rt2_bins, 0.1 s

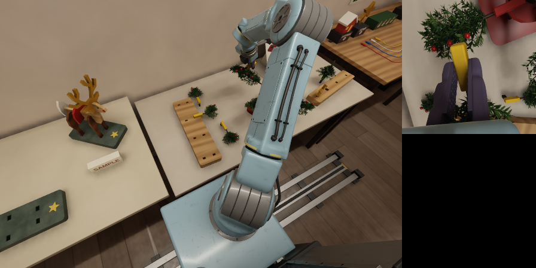R 560 -404 266, 5 -44 -89, -99 -11 0, 13. Base. Camera 3 152 808, 49 -25 -83, -46 -89 0

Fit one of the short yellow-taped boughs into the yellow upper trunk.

0 120 125 132 130 129 113 251 128 128 128
